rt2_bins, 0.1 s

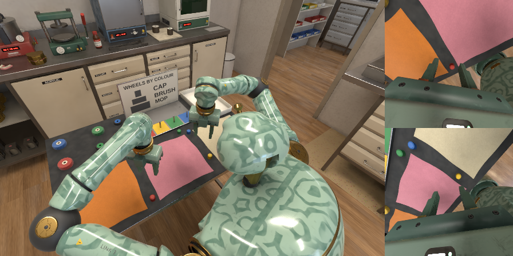R 440 -134 139, 0 0 -100, -85 -53 0, 49. L 477 115 106, -1 1 -100, -85 -53 0, 49. Base. Camera 92 299 691, 50 -53 -68, -71 -70 2

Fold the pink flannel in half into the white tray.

0 131 131 123 128 127 116 142 132 124 127 128 129 114 142 128 128 128
